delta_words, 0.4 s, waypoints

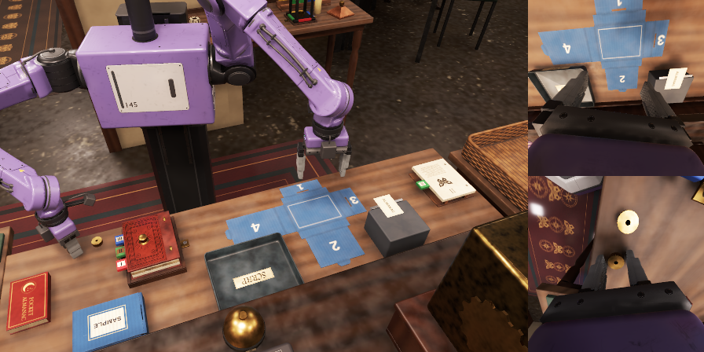R -508 854 618, 0 100 0, 72 0 -69, 37. L 141 667 713, 0 100 0, 100 0 7, 94. Base. Camera 869, 0 69 72, 100 0 0

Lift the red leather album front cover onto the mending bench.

R up 18 cw 1 L right 0 B500500500
